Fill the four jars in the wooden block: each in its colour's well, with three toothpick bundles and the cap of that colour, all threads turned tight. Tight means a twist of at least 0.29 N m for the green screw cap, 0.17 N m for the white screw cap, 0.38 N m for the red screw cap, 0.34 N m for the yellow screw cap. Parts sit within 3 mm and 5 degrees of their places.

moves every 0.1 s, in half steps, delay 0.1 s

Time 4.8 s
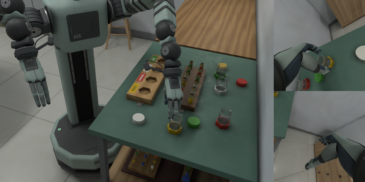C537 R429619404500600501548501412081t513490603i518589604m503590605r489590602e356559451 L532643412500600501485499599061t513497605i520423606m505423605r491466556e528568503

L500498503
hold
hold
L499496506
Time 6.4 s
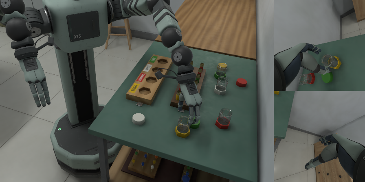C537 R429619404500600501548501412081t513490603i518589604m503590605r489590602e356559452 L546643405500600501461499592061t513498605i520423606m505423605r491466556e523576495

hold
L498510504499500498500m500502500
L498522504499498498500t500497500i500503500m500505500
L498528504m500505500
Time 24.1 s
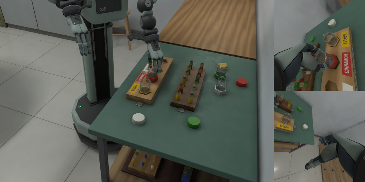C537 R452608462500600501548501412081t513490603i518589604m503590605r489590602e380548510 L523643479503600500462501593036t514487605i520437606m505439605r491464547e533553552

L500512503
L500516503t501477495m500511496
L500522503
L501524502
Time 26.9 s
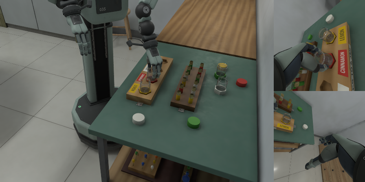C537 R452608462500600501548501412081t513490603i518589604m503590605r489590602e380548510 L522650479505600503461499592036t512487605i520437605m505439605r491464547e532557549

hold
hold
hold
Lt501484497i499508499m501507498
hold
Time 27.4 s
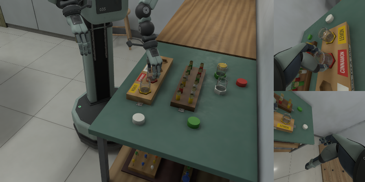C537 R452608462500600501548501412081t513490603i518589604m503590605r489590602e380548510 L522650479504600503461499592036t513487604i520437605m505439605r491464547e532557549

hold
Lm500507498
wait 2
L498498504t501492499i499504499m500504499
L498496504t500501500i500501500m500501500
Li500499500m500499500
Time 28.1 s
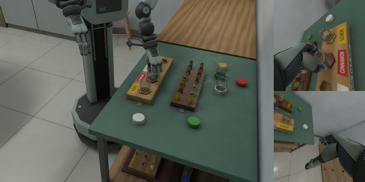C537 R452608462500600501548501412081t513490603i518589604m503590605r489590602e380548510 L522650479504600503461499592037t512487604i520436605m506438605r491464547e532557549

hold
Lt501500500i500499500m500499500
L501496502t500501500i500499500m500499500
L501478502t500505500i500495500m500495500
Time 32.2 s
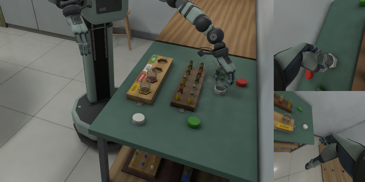C537 R452608462500600501548501412081t513490603i518589604m503590605r489590602e379548510 L598652469500600501438499578039t512488605i520435606m506436605r491466555e549586549

L498498507t501488498i500504499m500506498r500500499
L499480506t501483497i499506499m500508498r500500497
L495456506
L476426515499506498500t501484497i499508499m500508498r500500498
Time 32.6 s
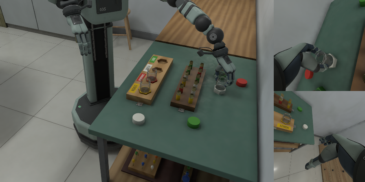C537 R452608462500600501548501412081t513490603i518589604m503590605r489590602e379548510 L598649469500600501438499578037t513486604i520435605m505436605r491466553e549582550

L453408524500512500500r500500498
L426414537500518500500r500500498
L406438547500522500500t501484497m500509498r500500498
L392466552500528500500t501482497i499509499r500499498
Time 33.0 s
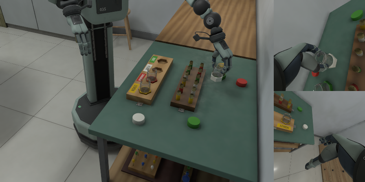C537 R452608462500600501548501412081t513490603i518589604m503590605r489590602e379548510 L587633474501600500446500584037t513486604i520435605m505436605r491466551e553558561

L384488555501530502500t501480496i499510498m499510497r500499498
L378500557501530502500t502478495i499511498m499511497r500499498
L378504557501530502500r500499498
L378512557501530502500
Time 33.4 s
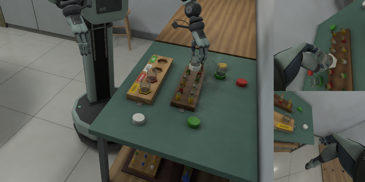C537 R452608462500600501548501412081t513490603i518589604m503590605r489590602e380548510 L563630485501600500465500593036t513486604i520436605m505437605r491465548e553547572

L380522556501530502500r500499499
L386534554501530502500
L394542551501528502500
L424544539501520502500
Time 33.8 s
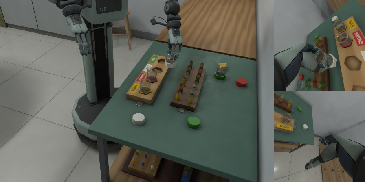C537 R452608462500600501548501412081t513490603i518589604m503590605r489590602e380548510 L538636496500600500486500599036t513486604i520436605m504437605r491464547e551543573

L457540522501510502500
L483526510500504500500
L495510504
hold
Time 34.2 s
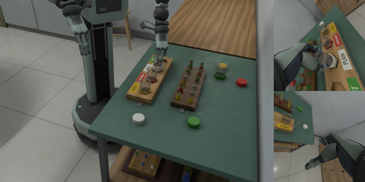C537 R452608462500600501548501412081t513490603i518589604m503590605r489590602e380548510 L529643500500600501493500600036t513486604i520436605m504437605r491464547e551545570

hold
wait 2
L501500502
L503500500
hold
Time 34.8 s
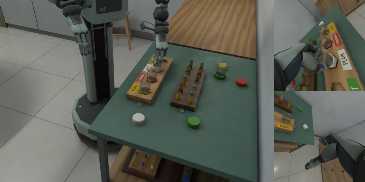C537 R452608462500600501548501412081t513490603i518589604m503590605r489590602e380548510 L530643500500600501493499600036t513486604i520436605m504437605r491464547e551545570

hold
hold
L502504503500500503500
L504508505
L504512505
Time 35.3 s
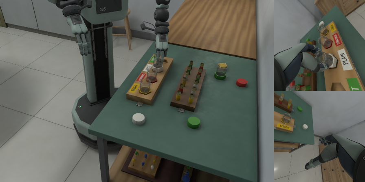C537 R452608462500600501548501412081t513490603i518589604m503590605r489590602e380548510 L530644500499600501493499600036t513486604i520436605m504437605r491464547e552546570

L502512503
L500516503
L500518503
L500516503
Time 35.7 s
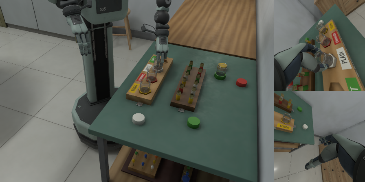C537 R452608462500600501548501412081t513490603i518589604m503590605r489590602e380548510 L530647500499600501493499600036t513486604i520436605m504437605r491464547e552548569

L501510502t501478495i498511498m501511497
hold
hold
Lt500483497i499508499m500508498
L500500503t500494499i500503499m500503499
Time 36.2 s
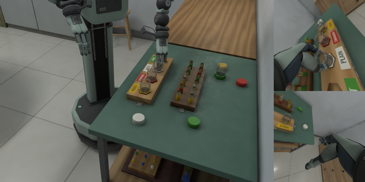C537 R452608462500600501548501412081t513490603i518589604m503590605r489590602e380548510 L530649500499600501493499600038t513487604i520435605m505436605r491464547e552549568

Lt500501500i500499500m499500500
Lm500499500
Li500499500
L500496503t500501500i500499500m500499500
L501480502t500503500i500497500m500497500
L501460502t500507500i500494500m500493500r500501502
L501446502t500508500i500491500m500491500r500501504
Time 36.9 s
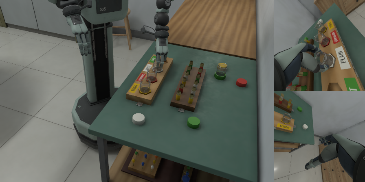C537 R452608462500600501548501412081t513490603i518589604m503590605r489590602e380548510 L530646500499600501493499600044t513490604i520432605m505433605r491464547e552547570

L507446502t500507500i500492500m500492500r500501504
L536464501500496500500i500496500m500495500r500501505
L570486498500490500500r500501504
L604498496500486500500r500501504e542522526
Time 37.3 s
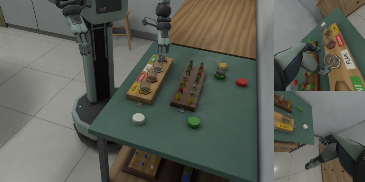C537 R452608462500600500548501412081t513490603i518589604m503590605r489590602e380548510 L535637500499600501491499600060t513497605i520424605m505424605r491466553e553544576

L625500497500486500500
L633500499500484500500
L632498500500484500500
L630498498499484498500
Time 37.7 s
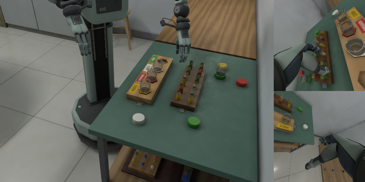C537 R453608462500600501548501412081t513490603i518589604m503590605r489590602e380548510 L561638499499600501480499598061t513498604i520424605m505424605r491466556e562549581

L631498496500482497500
L631500496502482499500
L629500497500484500500
L619502499499486498500
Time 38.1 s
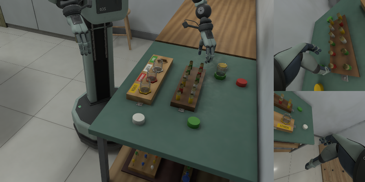C537 R452608462500600501548501412081t513490603i518589604m503590605r489590602e379548510 L589638498499600502468498595061t513498604i520424605m505424605r491466556e566555581

L599506499499488498500
L562520499499492498500
L526528501499496498500
L506520501
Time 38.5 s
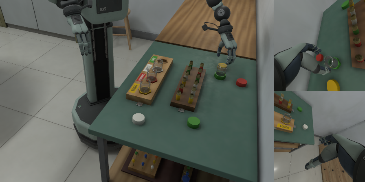C537 R453608462500600500548501412081t513490603i518589604m503590605r489590602e379548510 L607641497499600501461499592061t513498604i520424605m505424605r491466556e568562577

L498506501
hold
hold
hold
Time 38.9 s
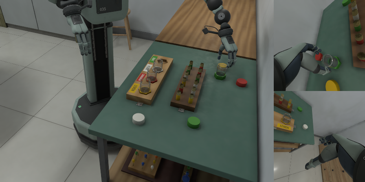C537 R452608462500600501548501412081t513490603i518589604m503590605r489590602e379548510 L607643497500600501461499592061t513498604i520424605m505424605r491466556e568563577

hold
hold
L497498502
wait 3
L498510501t500496500i500503500m500503500
L498520504502500499500t500495500i500505500m500505500
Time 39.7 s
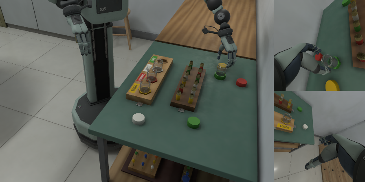C537 R452608462500600500548501412081t513490603i518589604m503590605r489590602e379548510 L607643497500600501461499592060t513497605i520425605m505424605r491466556e568563577

L498528504t500495500m500505500
L498530501t500495500i500505500m500505500
L498526501t500496500i500505500m500505500
L500520503t500496500i500505500m500505500
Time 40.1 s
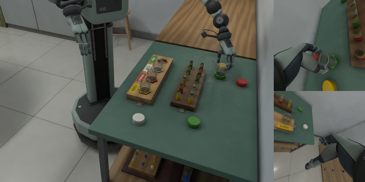C537 R452608462500600501548501412081t513490603i518589604m503590605r489590602e379548510 L606649498500600502461498592049t513492605i520430605m505430605r491466556e568566575

L500512503t500496500i500505500m500505500
L498508504t500496500i500505500m500505500
L497504502t500496500i500505500m500505500
L498504501t500499500i500501500m500501500
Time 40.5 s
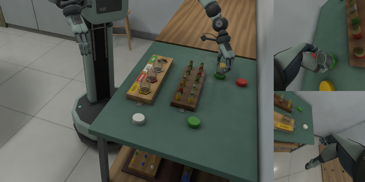C537 R452608462500600500548501412081t513490603i518589604m503590605r489590602e379548510 L606652498500600501461499592040t513488605i520436605m505436606r491466556e569568575

Lt501491499i499503499m500503499r500500499
L500498503t501482497i499507499m500507498r500500497
L497480502t502477495i499510498m500509497
L494454505t501479496m500510497r500500498
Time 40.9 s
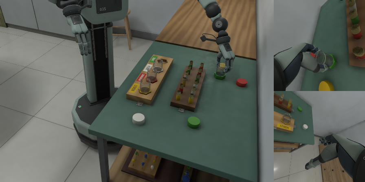C537 R453608462500600501548501412081t513490603i518589604m503590605r489590602e379548510 L606652498500600502461498592037t513487604i520436605m505437605r491466554e569567575

L479420508t501478495i499513497m500512496r500500498e492452523
L457396516i498512498m500512497r500500498e487434537
L429398525t502478495r500500498
L406420534
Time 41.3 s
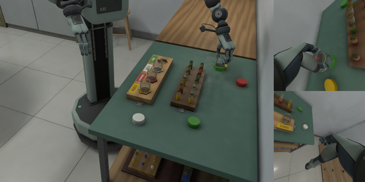C537 R453608462500600501548501412081t513490603i518589604m503590605r489590602e379548510 L600635500500600501461499592036t512486604i520437605m505437605r491466551e566554583

L388454540r500499498
L379482542
L375498543
L372506542r500499498
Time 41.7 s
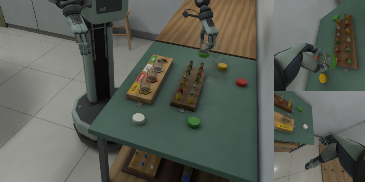C537 R452608462500600501548501412081t513490603i518589604m503590605r489590602e380548510 L577627508501600501461499592036t512487604i520437605m505437605r491465549e561542592

L373520544501498502500
L377534546
L385550543
L398558538
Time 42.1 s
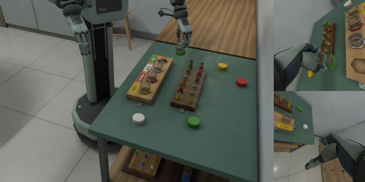C537 R452608462500600501548501412081t513490603i518589604m503590605r489590602e380548510 L551632516500600501460499592036t513487604i520437605m505437605r491464547e554537588

L430556527e482512441
L462544516
L488526507
hold
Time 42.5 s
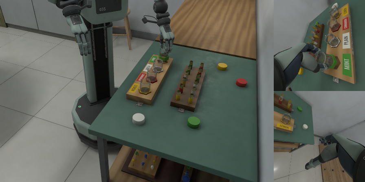C537 R452608462500600501548501412081t513490603i518589604m503590605r489590602e380548510 L538642521500600502460499592036t513487604i520437605m505437605r491464547e552540579

hold
hold
L498498501
hold
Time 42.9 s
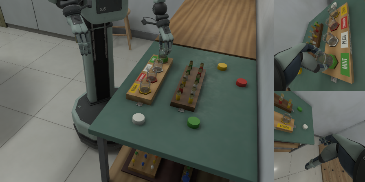C537 R452608462500600501548501412081t513490603i518589604m503590605r489590602e380548510 L538643521500600502460499592036t513487604i520437605m505437605r491464547e552540579

L501502502
L502506503497498500500
L502510503
L500514503498498501500
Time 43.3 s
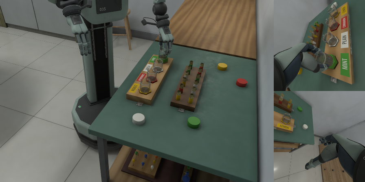C537 R452608462500600501548501412081t513490603i518589604m503590605r489590602e380548510 L538644521500600500459500591036t513487604i520437605m505437605r491464547e552540578

L500516500
L501518502
L500516503
L500512503
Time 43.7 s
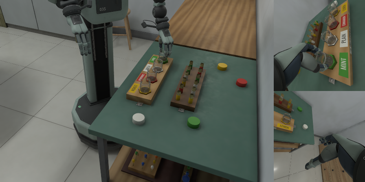C537 R452608462500600501548501412081t513490603i518589604m503590605r489590602e380548510 L538647521500600500459500591036t513487604i520437605m505437605r491464547e553543575

L500508503
hold
hold
hold
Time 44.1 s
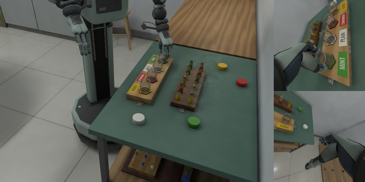C537 R452608462500600501548501412081t513490603i518589604m503590605r489590602e380548510 L538648521500600500459500591037t513487604i520437605m505437605r491464547e553544575

L501500502t501488498i499506499m500506498
Lt500499500i500500501m500501500
Lt500501500i500499500m500499500
hold
Li500499499m500499500
L500496503t500501500i500499500m500499500
L500480503499500498500t500504500i500494500m500494500
L500462503t500508500i500492500m500491500r500501504
L501452502t500509500i500490500m500489500r500502505
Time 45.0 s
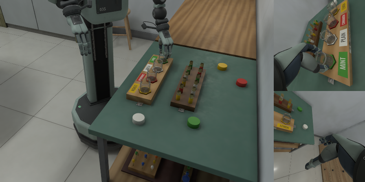C537 R452608462500600501548501412081t513490603i518589604m503590605r489590602e380548510 L538646521500600500459500591046t512491605i520432605m505432606r491465547e552541577

L503452500t500506500m500493500r500502505
L501470502t500502500r500500504
L501488502r500500503
hold
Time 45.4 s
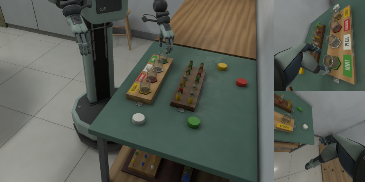C537 R452608462500600500548501412081t513490603i518589604m503590605r489590602e380548510 L539638521500600500459500591061t512498605i520424606m505424606r491466554e551537582

L500500500
L503500500t500499500i500501500m500502500r500500501
L520500493t500495500i500504500m500505500
L543500484t500492500i500508500m500508500
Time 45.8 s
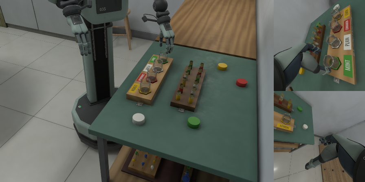C537 R452608462500600501548501412081t513490603i518589604m503590605r489590602e380548510 L539638520500600500459500591060t512497605i520424606m505425606r491466555e552538582

L579500469500502500500t500489500i500510500m500510500
L607500456t500494500m500504500
L619506452500502500500t501492500i499504500m500505499r500500499
L611512455500504500500t500501500i500501500m500502500r501500500
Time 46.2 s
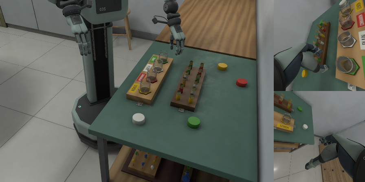C537 R452608462500600500548501412081t513490603i518589604m503590605r489590602e380548510 L560639511500600500460500592039t513487605i520435606m505434605r491466555e560544586

L576522469t500499500i500503500m500504500
L538530484t500497500m500501500
L512522496t501484497i499508499m500507498r500500498
Lt500499500i500501500m500501500r499500500
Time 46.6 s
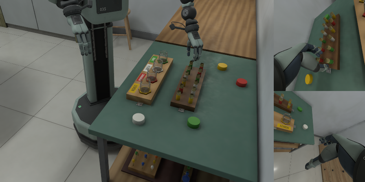C537 R453608462500600501548501412081t513490603i518589604m503590605r489590602e379548510 L571644507500600501461499592034t513484605i520437606m505437605r492466555e564550583

Lt500502500
hold
Lt500499500i500502500m500501500
L498504504t500496500i500506500m500505500
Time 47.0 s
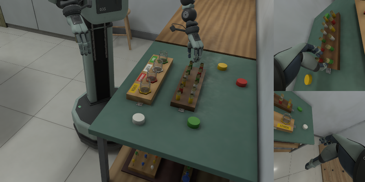C537 R452608462500600500548501412081t513490603i518589604m503590605r489590602e379548510 L571644507500600500461500592032t513483604i520438606m505438605r491466555e564550583

L498510504503498500500
L498514504t500496500i500506500m500505500e506514491
L500514503500500500500t500496500i500506500m500505500e508514494
L500512503i500506500m500505500e504510495
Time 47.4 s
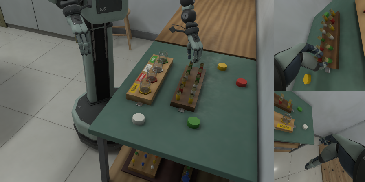C537 R452608462500600501548501412081t513490603i518589604m503590605r489590602e380548510 L571647507500600502460498592020t513478604i520445606m505444605r491466555e565552583

L500506503t500497500i500506500m500505500e501506494
Lt500496500i500506500m500505500
L500500503i500506500m500505500
Lt499501500m500505500
